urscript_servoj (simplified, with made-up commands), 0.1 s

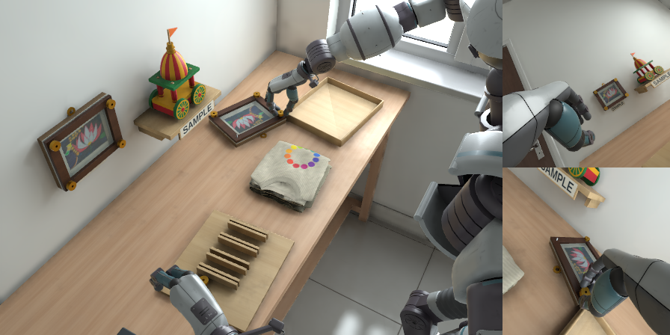R joints 107 63 -114 96 62 -29 35, 746 -373 54, 0 0 -100, 96 29 0, 14, tips 22 42 152, 33 77 154, 8 75 153. L joints 122 112 -130 129 -81 -20 150, 533 472 247, 75 -15 -64, -63 13 -77, 24, tips 21 -35 153, 30 -80 155, 6 -80 155. Torso joints 490. Base. Camera 115 820 1112, 38 -60 -71, -85 -53 -1
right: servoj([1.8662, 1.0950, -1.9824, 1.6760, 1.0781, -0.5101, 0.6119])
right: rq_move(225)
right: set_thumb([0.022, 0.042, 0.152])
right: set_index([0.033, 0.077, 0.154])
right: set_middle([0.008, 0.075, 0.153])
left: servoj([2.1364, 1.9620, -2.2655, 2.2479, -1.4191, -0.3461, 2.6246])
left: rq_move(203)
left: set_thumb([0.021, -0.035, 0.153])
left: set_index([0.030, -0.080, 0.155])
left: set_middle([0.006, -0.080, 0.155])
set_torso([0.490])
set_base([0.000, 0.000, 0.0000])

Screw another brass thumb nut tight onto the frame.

right: servoj([1.8051, 1.0915, -1.9014, 1.7279, 0.8179, -0.6835, 1.0329])
right: rq_move(255)
right: set_thumb([0.023, 0.059, 0.147])
right: set_index([0.032, 0.067, 0.151])
right: set_middle([0.008, 0.067, 0.150])
left: servoj([2.1369, 1.9625, -2.2626, 2.2490, -1.4155, -0.3445, 2.6222])
set_base([0.000, 0.000, 0.0001])
